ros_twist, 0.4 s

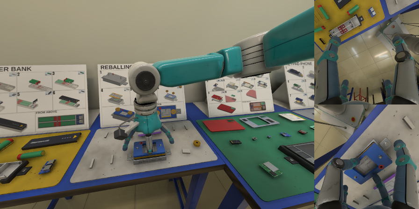R 388 -133 47, -1 -3 -100, 95 -32 -1, 42, tips 0 -27 122, 75 0 122, 0 28 122, -75 0 122. L 404 273 270, 0 0 -100, 0 -100 0, 126, tips 0 73 123, 73 0 123, 0 -73 123, -73 0 123. Base. Camera 158 -42 313, 79 -41 -45, -46 -89 0

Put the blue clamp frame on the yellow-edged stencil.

right_twist: {linear: {x: 0.000, y: -0.002, z: -0.003}, angular: {x: 0.00, y: 0.00, z: 0.00}}
right_gripper: {position: 0.027}
right_thumb: {thumb_x: 0.000, thumb_y: 0.000, thumb_z: 0.000}
right_index: {index_x: 0.000, index_y: 0.000, index_z: 0.000}
right_middle: {middle_x: 0.000, middle_y: 0.000, middle_z: 0.000}
right_ring: {ring_x: 0.000, ring_y: 0.000, ring_z: 0.000}
left_twist: {linear: {x: 0.000, y: 0.000, z: 0.000}, angular: {x: 0.00, y: 0.00, z: 0.00}}
left_gripper: {position: 0.126}
left_thumb: {thumb_x: 0.000, thumb_y: 0.000, thumb_z: 0.000}
left_index: {index_x: 0.000, index_y: 0.000, index_z: 0.000}
left_middle: {middle_x: 0.000, middle_y: 0.000, middle_z: 0.000}
left_ring: {ring_x: 0.000, ring_y: 0.000, ring_z: 0.000}
cmd_vel: {linear: {x: 0.000, y: 0.000}, angular: {z: 0.000}}
